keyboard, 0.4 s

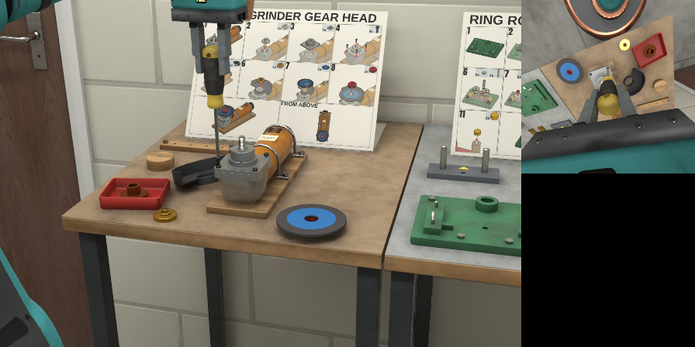R -85 275 1133, 0 100 0, -91 0 40, 31. Camera 532, -1 38 93, 100 3 0

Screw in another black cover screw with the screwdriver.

> e48 x9
